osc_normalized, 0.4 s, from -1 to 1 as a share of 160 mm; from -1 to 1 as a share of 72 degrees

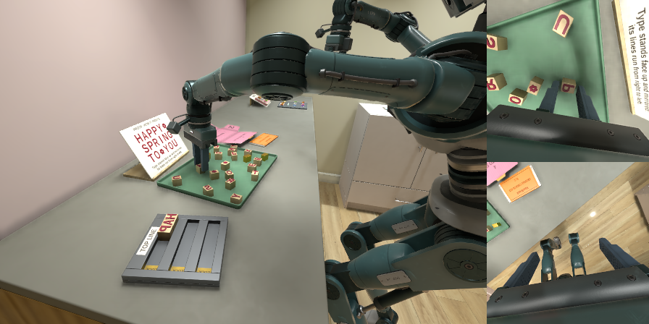R 394 -136 277, 0 0 -100, 0 -100 0, 110. L 547 385 30, 1 0 -100, 98 -20 1, 33. Base. Camera 60 784 338, 57 -70 -43, -77 -64 3

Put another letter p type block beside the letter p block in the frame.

[0.000, 0.000, 0.000, 0.000, 0.000, 0.000, -1.00, 0.000, 0.000, 0.000, 0.000, 0.000, 0.000, 0.79, 0.000, 0.000, 0.000]
